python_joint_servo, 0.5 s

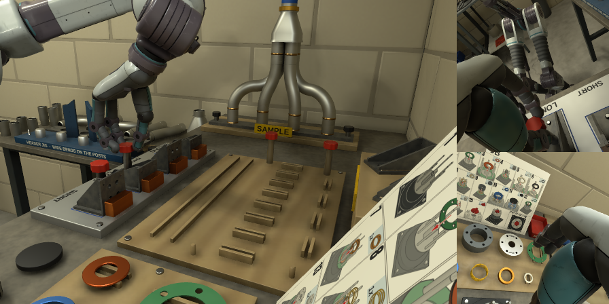R joints 137 34 -72 100 71 -97 63, 775 -60 322, 0 0 -100, 100 -1 0, 119, tips 21 -14 152, 30 130 154, 6 130 155. L joints -17 124 43 103 140 -92 -121, 585 335 92, 0 0 -100, 89 46 0, 17, tips 31 -39 152, 34 -78 155, 7 -74 153. Torso joints 323. Base. Camera 1164 32 295, -66 68 -33, 71 70 2
right.servo_j([2.386, 0.597, -1.259, 1.754, 1.235, -1.696, 1.091])
right.gripper.move(0.119)
right.move_thumb(0.021, -0.014, 0.152)
right.move_index(0.030, 0.130, 0.154)
right.move_middle(0.006, 0.130, 0.155)
left.servo_j([-0.292, 2.167, 0.755, 1.805, 2.452, -1.598, -2.108])
left.gripper.move(0.017)
left.move_thumb(0.031, -0.039, 0.152)
left.move_index(0.034, -0.078, 0.155)
left.move_middle(0.007, -0.074, 0.153)
torso.move(0.323)
base.move(0.000, 0.000, 0.000)

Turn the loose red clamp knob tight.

right.servo_j([2.386, 0.594, -1.260, 1.751, 1.234, -1.696, 1.092])
left.servo_j([-0.238, 2.110, 0.736, 1.762, 2.487, -1.583, -1.981])
left.gripper.move(0.023)
left.move_thumb(0.029, -0.034, 0.153)
left.move_index(0.035, -0.082, 0.155)
left.move_middle(0.007, -0.079, 0.153)
